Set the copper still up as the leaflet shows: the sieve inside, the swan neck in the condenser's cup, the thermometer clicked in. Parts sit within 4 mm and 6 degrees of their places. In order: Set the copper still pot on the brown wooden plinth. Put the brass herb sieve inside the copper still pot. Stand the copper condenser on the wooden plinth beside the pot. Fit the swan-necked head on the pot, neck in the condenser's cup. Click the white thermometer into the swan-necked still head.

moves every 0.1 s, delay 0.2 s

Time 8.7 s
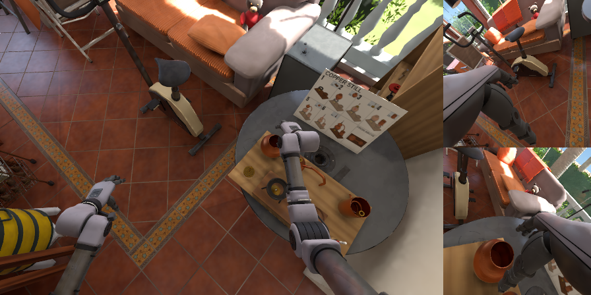C569 R570707340500600499495501600096t515488623i526605624m505606625r484606622l460602603e561649236 L395699274500600500505500400096t515512623i526395624m505394625r484394622l460398603e398633170

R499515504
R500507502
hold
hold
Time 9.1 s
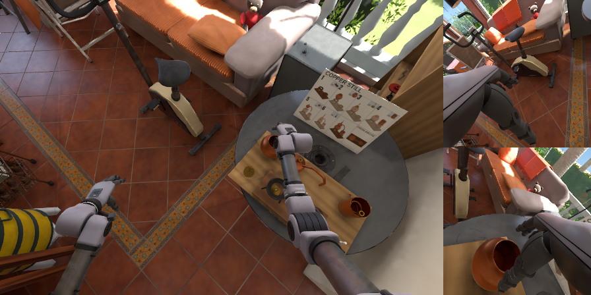C569 R569717342500600500494500600096t515488623i526605624m505606625r484606622l460602603e560646242 L395699274500600500505500400096t515512623i526395624m505394625r484394622l460398603e398633170

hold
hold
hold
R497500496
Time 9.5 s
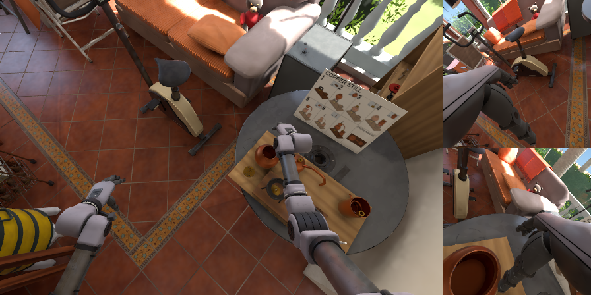C569 R569717343500600500494500600096t515488623i526605624m505606625r484606622l460602603e560646242 L395699274500600500505500400096t515512623i526395624m505394625r484394622l460398603e398633170

R494500490
R489501483
R487501478
R485500476
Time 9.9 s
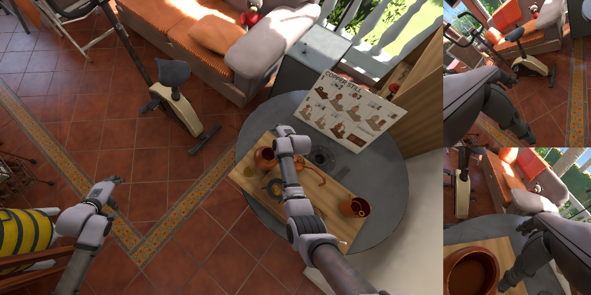C569 R567717339500600500494500600096t515488623i526605624m505606625r484606622l460602603e559648237 L395699274500600500505500400096t515512623i526395624m505394625r484394622l460398603e398633170

R485500476
R489500482
R493500489
R497500495
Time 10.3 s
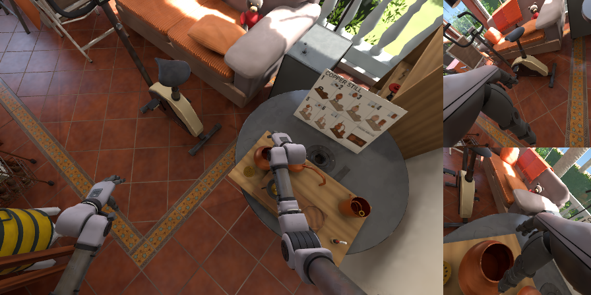C569 R561717330500600500494500600096t515488623i526605624m505606625r484606622l460602603e555651227 L395699274500600500505500400096t515512623i526395624m505394625r484394622l460398603e398633170

hold
hold
R498500497
R496500494
R495501492
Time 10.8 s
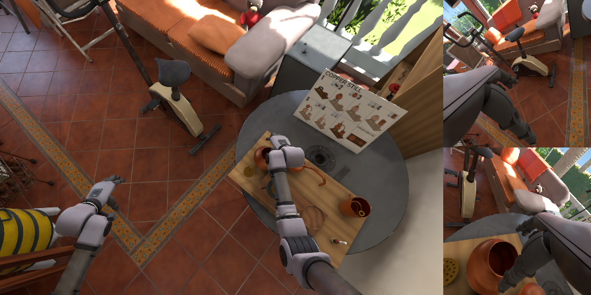C569 R560717328500600500494500600096t515488623i526605624m505606625r484606622l460602603e554652226 L395699274500600500505500400096t515512623i526395624m505394625r484394622l460398603e398633170

R496501494
R497500497
hold
hold
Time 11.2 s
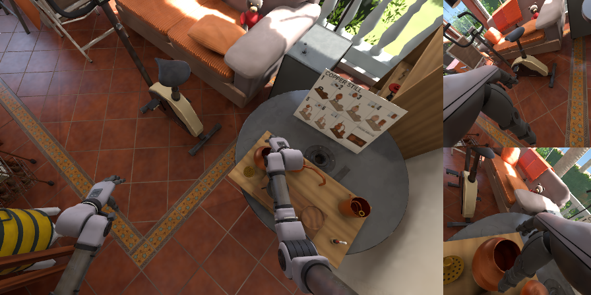C569 R559717326500600500494500600096t515488623i526605624m505606625r484606622l460602603e553652223 L395699274500600500505500400096t515512623i526395624m505394625r484394622l460398603e398633170

hold
R500504500t500503501i500497501m500497500r500497500l501498501
R500509500t500507501i499493501m500493500r501493500l501495503
R500514500t500510501i499491501m500490500r501491500l501493503
R500516500t500510500i499490500m500489500r501490500l501494503
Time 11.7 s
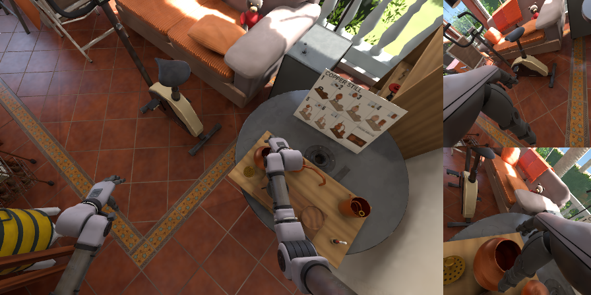C569 R558718325500600500494500600096t515489624i526604625m505605625r484604622l461600604e553652223 L395699274500600500505500400096t515512623i526395624m505394625r484394622l460398603e398633170

R500514500t500510500i499491500m500489500r501490500l501494503
R500511500t500510500i499490500m500490500r501489500l501494503
Rt500506500i499490500m500490500r501489500l502492502
Rt500501500i500501500m500499500r500495500l502493501
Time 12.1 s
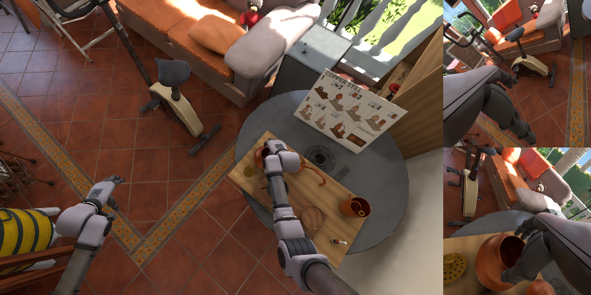C569 R558724326500600500494500600072t515503624i524590626m505590625r485591622l462592608e553652225 L395699274500600500505500400096t515512623i526395624m505394625r484394622l460398603e398633170

Rt500517500i500496500m500497500l501497500
Rt502534496i499487499m500493499l500501499
Rt503545491i498479498m500488498l499503498
Rt503542491i498478498m500487498l499503498
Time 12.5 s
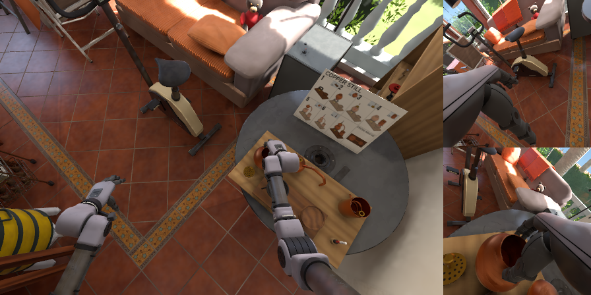C569 R558725325500600500494500600067t515506624i524588626m505589625r486584622l465581611e553652225 L395699274500600500505500400096t515512623i526395624m505394625r484394622l460398603e398633170

Rt504542491i498476498m500484498r500498500l500501498
hold
hold
R500495500t505540491i498477498
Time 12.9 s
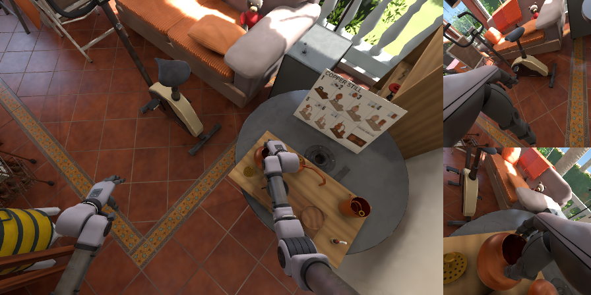C569 R558725325500600500494500600065t514508625i524588625m505590625r486583622l465581611e553652225 L395699274500600500505500400096t515512623i526395624m505394625r484394622l460398603e398633170

R501487499500498500500t505538492i498478498m500485498
R501475497500497500500t505537492i498479498r500495499
R502465494500496500500t504536493
R503457487500495500500t503535493m500486498r500496500
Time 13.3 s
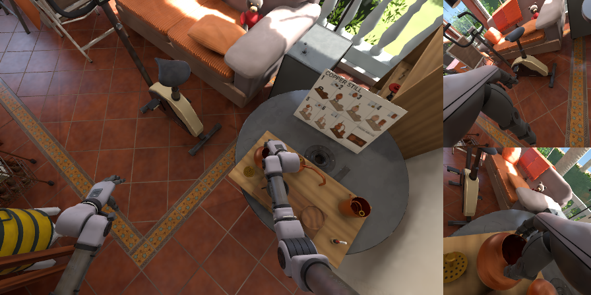C569 R558722325500600500493500600065t515508625i524588625m505590625r486583622l465582609e553652223 L395699274500600500505500400096t515512623i526395624m505394625r484394622l460398603e398633170

R505454480500495500500t503534494i498480499r500498500
R507455473500495500500t503533494
R508462468500494500500i498481499
R509470460500493500500
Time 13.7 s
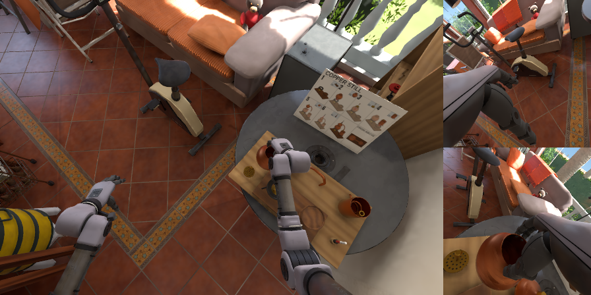C569 R560704318500600500486500599066t515508625i524588626m505589625r486582622l465582609e556654213 L395699274500600500505500400096t515512623i526395624m505394625r484394622l460398603e398633170

R510480454500494501500
R511490451499495501500
R511497452499495500500
R509504458499495500500
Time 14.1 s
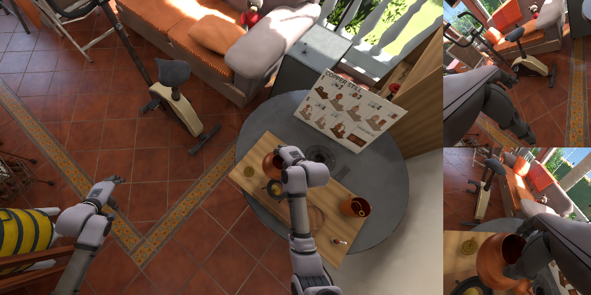C569 R563694304500600501478499598066t515508625i524588626m505589625r486582622l465582609e561654200 L395699274500600500505500400096t515512623i526395624m505394625r484394622l460398603e398633170

R507509467500495501500
R504511480500496501500
R503510491500497500500
R501506498
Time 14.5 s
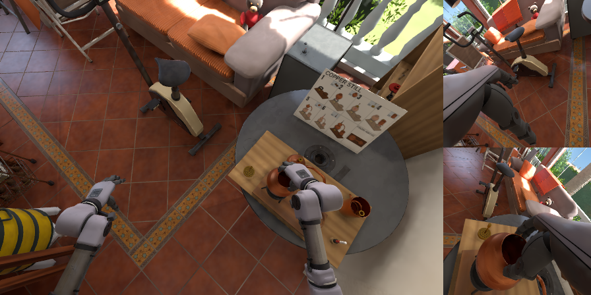C569 R567696285500600500470500596066t515508625i524588626m505589625r486582622l465582609e572649181 L395699274500600500505500400096t515512623i526395624m505394625r484394622l460398603e398633170

hold
hold
hold
hold
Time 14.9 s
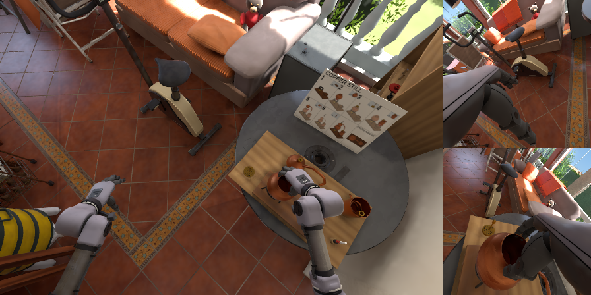C569 R567699283500600500469500595066t515508625i524588626m505589625r486582622l465582609e573648180 L395699274500600500505500400096t515512623i526395624m505394625r484394622l460398603e398633170

hold
R500498501
hold
R500499501
R500499501
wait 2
R500501499
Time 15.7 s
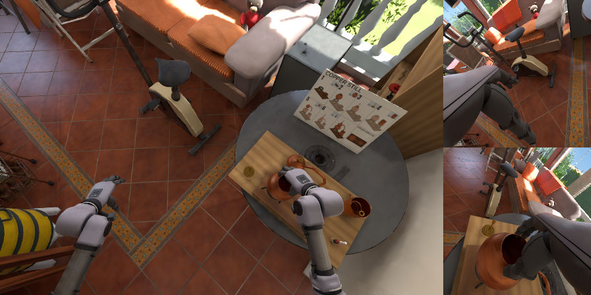C569 R567699284500600500469500595066t515508625i524588626m505589625r486582622l465582609e572649181 L395699274500600500505500400096t515512623i526395624m505394625r484394622l460398603e398633170

R500504498
R500507498
R500507499
R500507500
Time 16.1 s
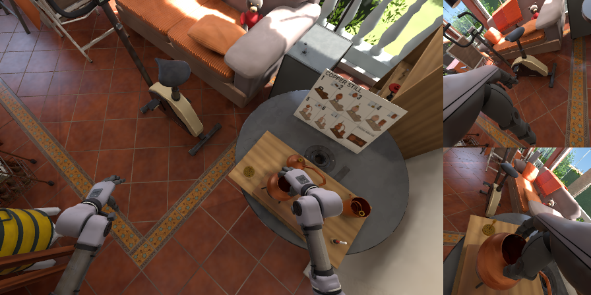C569 R567701283500600500469500595066t515508625i524588626m505589625r486582622l465582609e572648180 L395699274500600500505500400096t515512623i526395624m505394625r484394622l460398603e398633170

R500505500
R500503501
hold
R500500500
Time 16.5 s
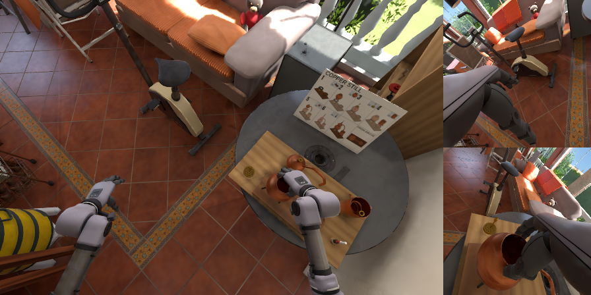C569 R567703283500600500469500595066t515508625i524588626m505589625r486582622l465582609e571649180 L395699274500600500505500400096t515512623i526395624m505394625r484394622l460398603e398633170

hold
R500501500t502526497i499485500m500490499r500499500
Rt501509500i500495500m500497500
R500500500t500499500i500501500m500501500r500501500
Rl500501500
Ri500501500m500501500r500501500l500502500
Rt500500499i500501500m500501500r500502500
Rt500498500i500503500m500503500r500504500l499503500
Rt500493500i501507500m500506500r499509500l499505500
Rt500489500i501509500m500509500r499513500l498508498
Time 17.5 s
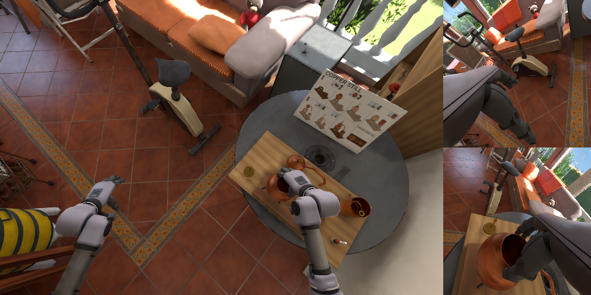C569 R567703283500600500469500595072t515505624i525591626m505592625r486584621l464585609e571649180 L395699274500600500505500400096t515512623i526395624m505394625r484394622l460398603e398633170

Ri501507500m500508500r499511500l498507498
Rt500496500m500504500l498507497
R500499500i500499500m500499500
R500494500t500501500i500498500
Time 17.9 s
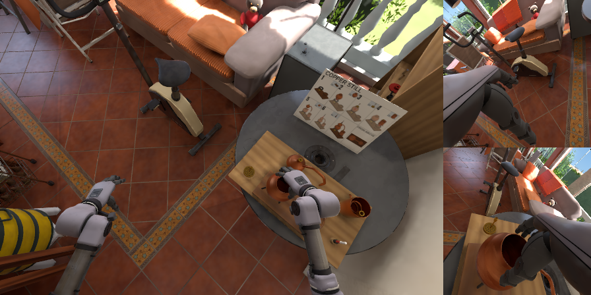C569 R567703283500600500469500595092t515494624i525601626m505601625r485598622l462595607e571649180 L395699274500600500505500400096t515512623i526395624m505394625r484394622l460398603e398633170

R499488500i500498500m500497500
R497481503500498500500
R492478507500496500500i500499500m500499500
R483480516500490500500
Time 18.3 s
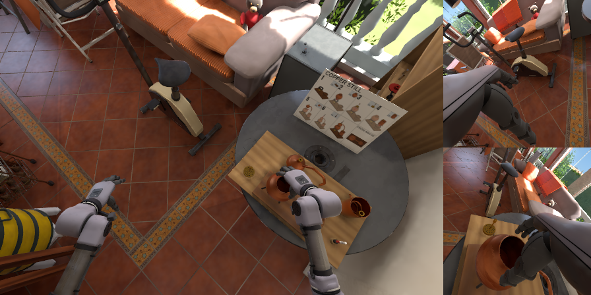C569 R567700283500600500469500595088t515495624i525599626m505599625r485598622l462593608e572649180 L395699274500600500505500400096t515512623i526395624m505394625r484394622l460398603e398633170

R474487524500485501500
R468492530501483501500
R467497531501484501500
R468505528501483501500
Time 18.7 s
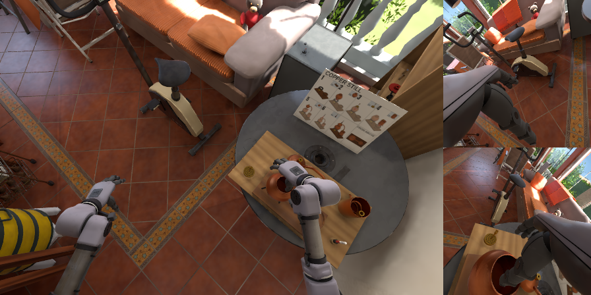C569 R557693292499600501451499587088t515495624i525598626m505598625r485598622l462593608e565652192 L395699274500600500505500400096t515512623i526395624m505394625r484394622l460398603e398633170

R472510525501482501500
R476517522501482501500
R478523520501483501500
R481530516501483501500
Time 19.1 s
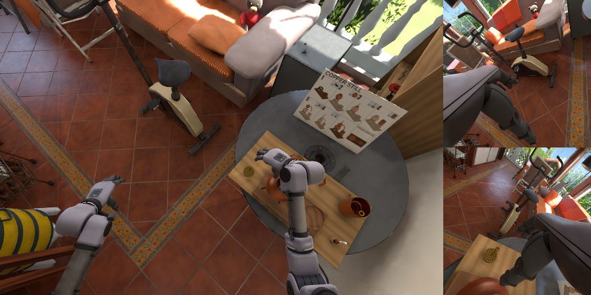C569 R546695302498600502433497574088t515495624i525598626m505598625r485598622l462593608e557654204 L395699274500600500505500400096t515512623i526395624m505394625r484394622l460398603e398633170

R485535514501483500500
R490535510501485500500
R492531507501488501500
R495523504500491501500
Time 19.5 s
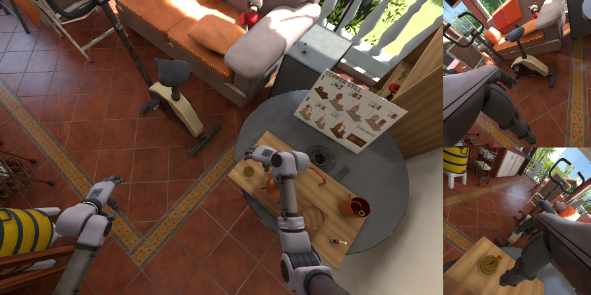C569 R538710309497600502416496553088t515495624i525598626m505598625r485598622l462593608e555653219 L395699274500600500505500400096t515512623i526395624m505394625r484394622l460398603e398633170

R498515503500494500500
R499507501
R500502500
hold
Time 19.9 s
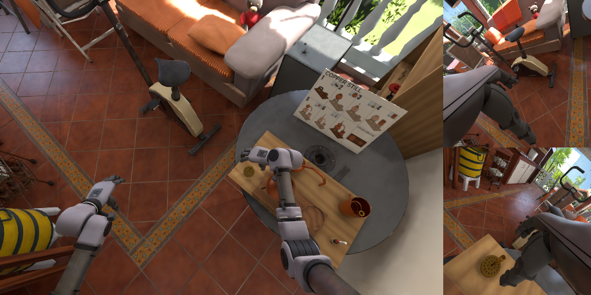C569 R537718311496600502411496545088t515495624i525598626m505598625r485598622l462593608e555652224 L395699274500600500505500400096t515512623i526395624m505394625r484394622l460398603e398633170

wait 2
Rt500499500i500501500m500494499r500499500
Rt500497500i501504500m500472492r502482498l501497501
Rt500495499i501506499m500452472r504453482l507468500
Rt500494499m500457456r504447458l511447479
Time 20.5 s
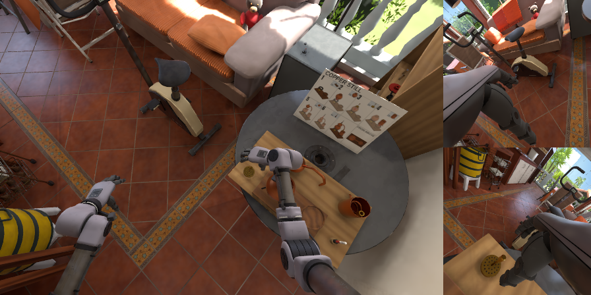C569 R537718311496600502411496545087t515494624i525599626m505594625r485597622l462593608e555652224 L395699274500600500505500400096t515512623i526395624m505394625r484394622l460398603e398633170

Ri500503499m500477461r502467452l509454453
Rm500493482r500489469l503481457
Rm500498493r500498488l500500477
Rm500500496r500500494l500500493
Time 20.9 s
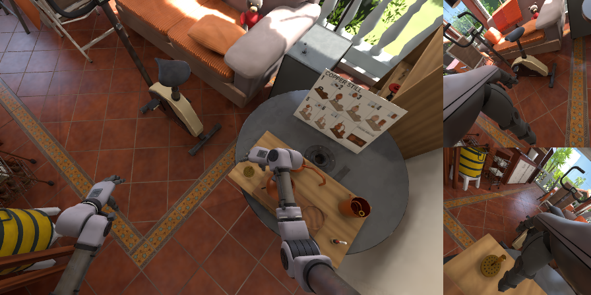C569 R537718311496600502411496545071t515488623i526604625m505545582r489541581l473538585e555652224 L395699274500600500505500400096t515512623i526395624m505394625r484394622l460398603e398633170

R500501500t500502500i499494501l500500496
R500506500t500505501i499491501m500500499
R500512500t500508501i499489501
R500519500t500509501i499490500
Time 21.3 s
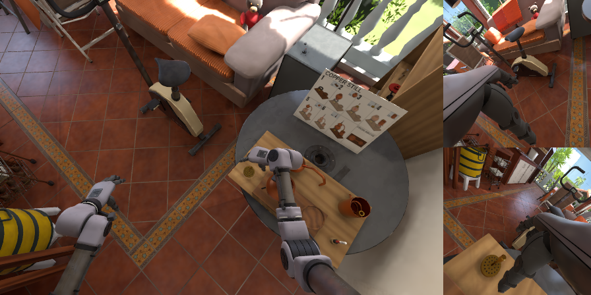C569 R537718311496600502411496545068t515489623i525601625m505544574r489540567l473537560e555652224 L395699274500600500505500400096t515512623i526395624m505394625r484394622l460398603e398633170

R500523500t500510500i499490500
R500521500t500510500i499490500
R500514500t500511500i499490500
R500507500t500511500i499489500
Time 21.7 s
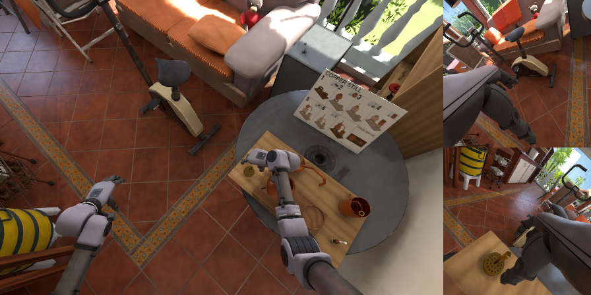C569 R537726311496600502411496545049t515501624i524587626m505543574r489540566l473537560e555651227 L395699274500600500505500400096t515512623i526395624m505394625r484394622l460398603e398633170

Rt500511500i499489500
Rt500510500i499489500
Rt500509500i499490500
Rt500508500i499490500
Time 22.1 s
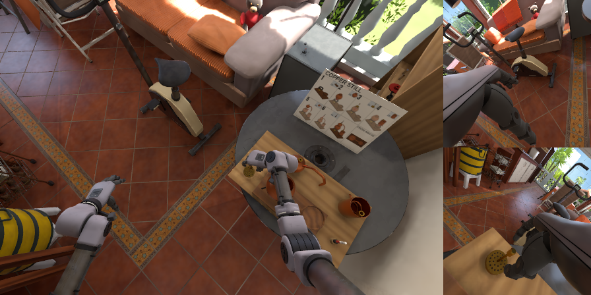C569 R537729311496600502411496545029t515515624i523573626m505543574r489540566l473537560e555651228 L395699274500600500505500400096t515512623i526395624m505394625r484394622l460398603e398633170

Rt500509500i499489500
Rt500510500i500494500
Rt500511500i500494500
Rt500504500i500497499
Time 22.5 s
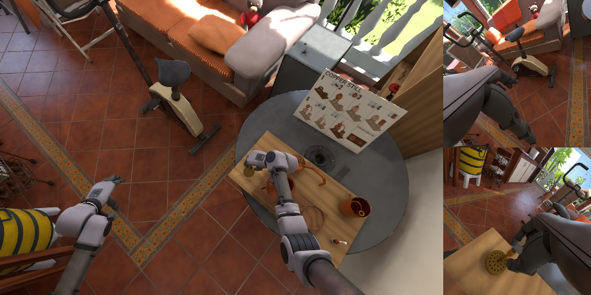C569 R537729311496600502411496545014t515524624i522562626m505543574r489540566l473537560e555651228 L395699274500600500505500400096t515512623i526395624m505394625r484394622l460398603e398633170

Rt500503499i499492498m500500499r500500498l500500499
Rt501506497i499489496m500500497r500500497l500500497
Rt501509497i499489496r500500497
Rt501510497m500500497r500500497l500500497
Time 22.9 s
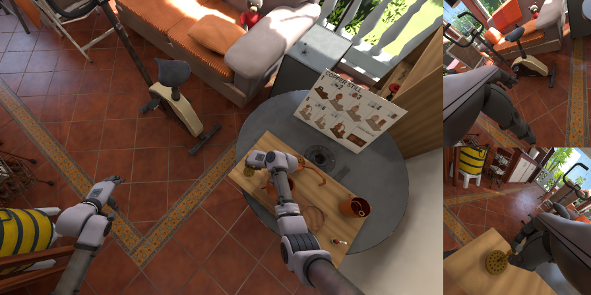C569 R537729311496600502411496545004t515531624i521556625m505543574r489540565l473537559e555651228 L395699274500600500505500400096t515512623i526395624m505394625r484394622l460398603e398633170

R500500500t501511497i499490497m500500497r500500497l500500498
Rt502511497m500500497r500500497l500500498
Rm500500497r500500497l500500498
hold
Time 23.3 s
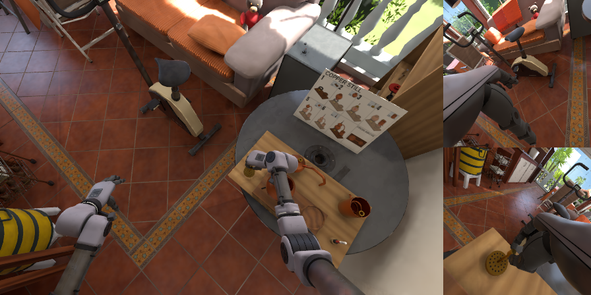C569 R537729311496600502411496545003t514531624i521554625m505544570r489540562l473537556e555651228 L395699274500600500505500400096t515512623i526395624m505394625r484394622l460398603e398633170

Rm500500497r500501497l500501498
hold
Rm500500497r500501498l500501498
hold
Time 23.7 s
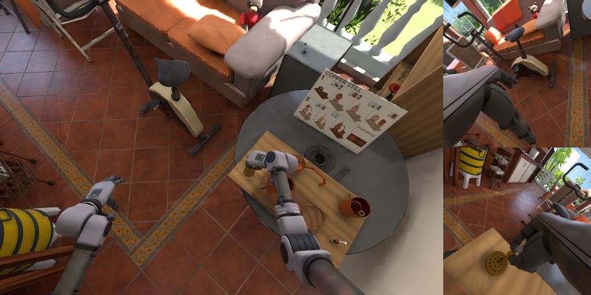C569 R537729311496600502411496545003t514531624i521554626m505544566r488541558l473538553e555651227 L395699274500600500505500400096t515512623i526395624m505394625r484394622l460398603e398633170

R500501499t503511497m500501498r500501499l500501499
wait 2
R500495499
R500487499
R502476498
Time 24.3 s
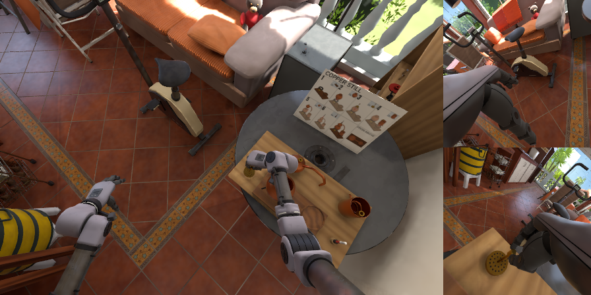C569 R537729310496600502411496545003t514531624i521554626m505545563r488542556l472539551e555651227 L395699274500600500505500400096t515512623i526395624m505394625r484394622l460398603e398633170

R505466497
R509458494
R511454492
R512451490
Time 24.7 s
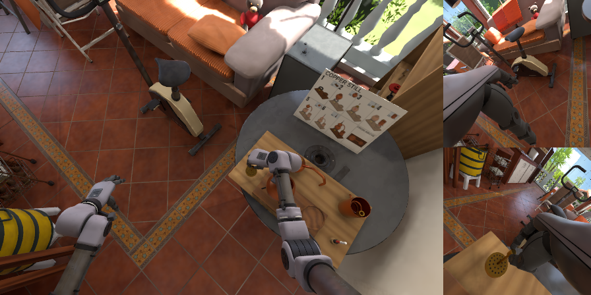C569 R538718309496600502411496545003t515531624i521554626m505545563r488542556l472539551e556653221 L395699274500600500505500400096t515512623i526395624m505394625r484394622l460398603e398633170

R513450489
R513452489
R514450489
R515451489
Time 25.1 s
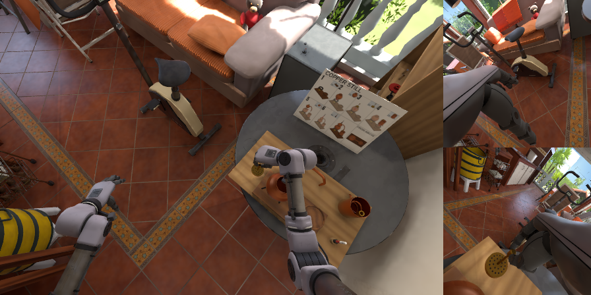C569 R543697305496600503411496545003t515531624i521554626m505545563r488542556l472539551e562653215 L395699274500600500505500400096t515512623i526395624m505394625r484394622l460398603e398633170

R516453487
R519456484
R524461480
R531476475
